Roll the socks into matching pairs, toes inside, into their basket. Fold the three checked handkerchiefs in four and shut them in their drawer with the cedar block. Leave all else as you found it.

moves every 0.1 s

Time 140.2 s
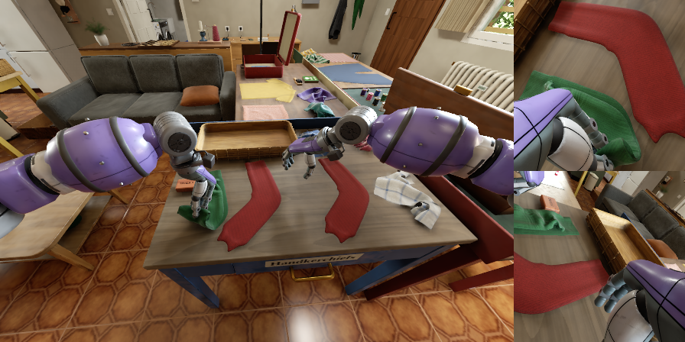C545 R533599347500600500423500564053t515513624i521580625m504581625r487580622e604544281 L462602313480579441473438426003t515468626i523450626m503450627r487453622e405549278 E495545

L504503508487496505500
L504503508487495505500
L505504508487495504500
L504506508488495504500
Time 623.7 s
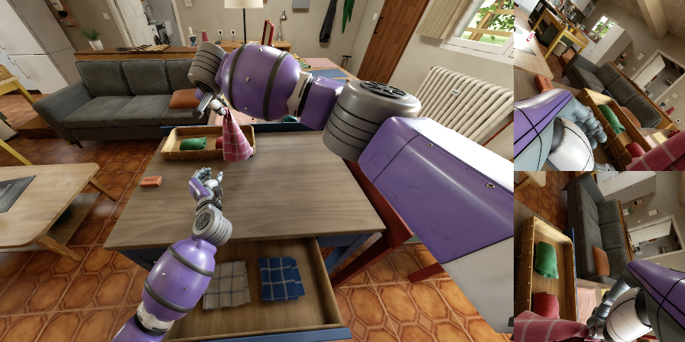C545 R471565382531582549424491564000t513540625i521546624m504550627r487547622e539533306 L464605350528526592596499471028t515475625i521432625m504431626r487431622e440608234 E495545

hold
hold
hold
hold
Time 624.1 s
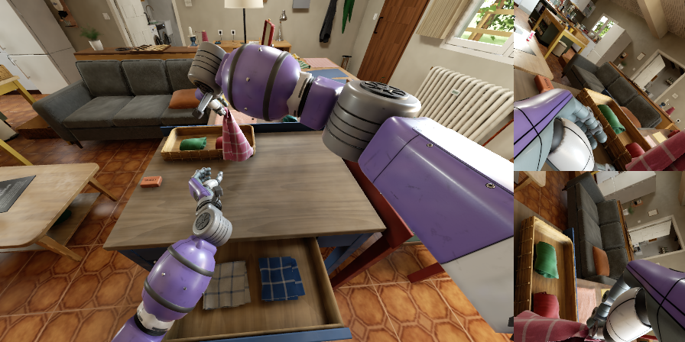C545 R471565382531582549424491564000t513540625i521546624m504550627r487547622e539533306 L464605350528526592596499471028t515475625i521432625m504431626r487431622e440608234 E495545

hold
hold
hold
hold
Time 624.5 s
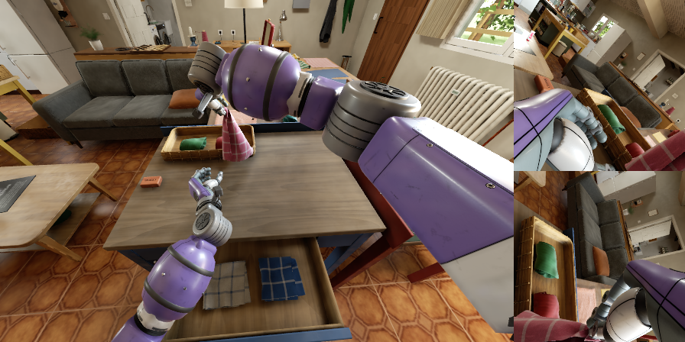C545 R471565382531582549424491564000t513540625i521546624m504550627r487547622e539533306 L464605350528526592596499471028t515475625i521432625m504431626r487431622e440608234 E495545

R505482502499503504500 L501494497
R511463503499506508500 L501487494
R515454503499506509500 L501484492
R515456504498506509500 L500485492e495500499
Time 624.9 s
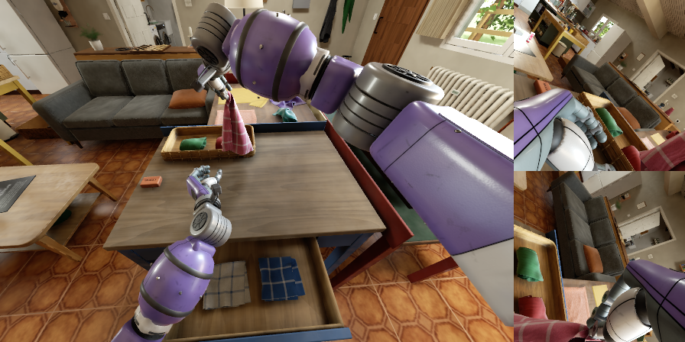C545 R476550383526585545430484570000t513540625i521546624m504550627r487547622e543528306 L464600348528526592596499471028t515475625i521432625m504431626r487431622e440608234 E495545

R514458504498507509500 L500485492
R513460503499507509500e506480499 L501485493
R512474498500510509500e511487498 L504486495501501500500
R510489493502513510500 L507485496501502500500
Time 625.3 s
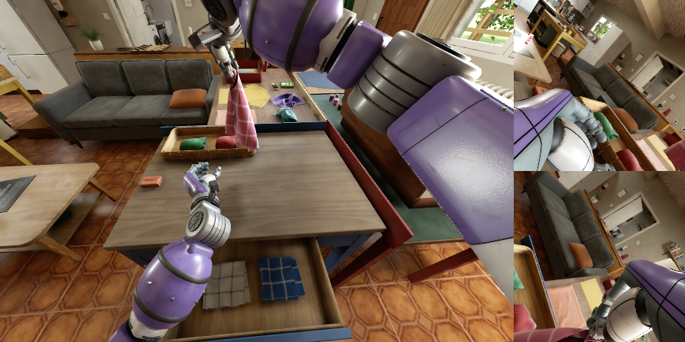C545 R480537383520589542441477577000t514540625i521546624m504550627r487547622e546521306 L465594345529525592595500470028t515475625i521432625m504431626r487431622e439608233 E495545

R509498490502514510500t503519493 L508485497501502500500
R509499490502514510500 L508485498501502499500
R508499490502513509500 L508485498502502499500e496499507
R508499490502513509500 L507485497e493498509
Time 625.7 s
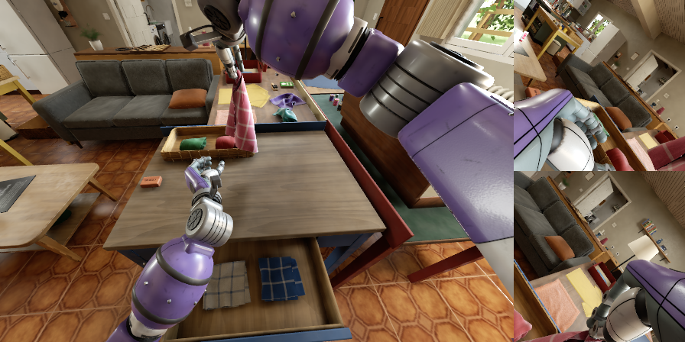C545 R484536378514590541465466587000t513540625i521546624m504550627r487547622e551523306 L469586344532523592594500467028t515475625i521432625m504431626r487431622e439607235 E495545

R508499490502514510500 L507485497502501500500e493497510
R508498490502514510500 L508486497501502499500e497497508
R509499490502514509500 L508485497501502499500e500498506
R509499490502514509500 L508485497502502500500
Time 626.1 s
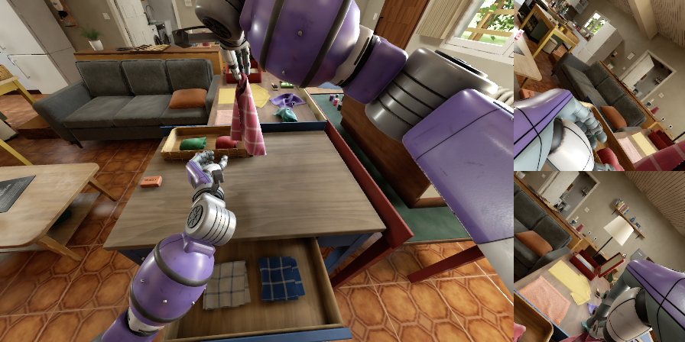C545 R488535374509590542486460590000t514540625i521546624m504550627r487547622e554525306 L472581342534522592594499465028t515475625i521432625m504431626r487431622e438606239 E495545

R509499490502514509500 L508485498502502500500
R508499490502514509500 L508485498501502499500
R508499490501514509500 L508485497501502499500e498497511
R508499489501514510500 L508485497502502500500e491494514
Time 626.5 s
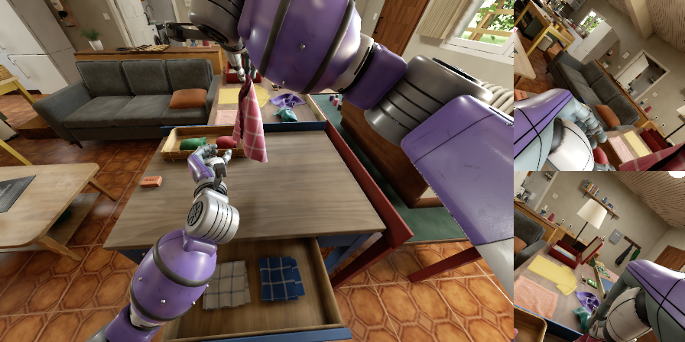C545 R492535369505590543515457589000t513541625i521546624m504550627r487547622e555526306 L476573341537519591593499462028t515475625i521432625m504431626r487431622e439606242 E495545

R508499490502513509500 L507486498e495495512
R508499491502513508500 L507487497501501499500e502497509
R505500494501508505500 L505492498e502500504
L502497500500501500500e501500501
